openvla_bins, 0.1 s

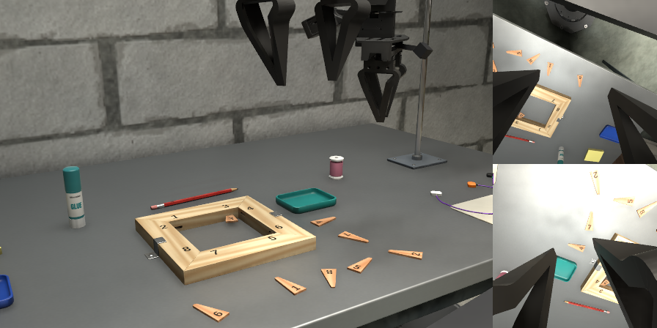R 189 -75 756, 1 96 29, -37 27 -89, 36. L 54 -87 494, 2 97 22, -77 16 -62, 66. Camera 333, -2 -96 -28

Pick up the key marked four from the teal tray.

118 142 139 128 100 119 139 128 128 128 128 128 128 255
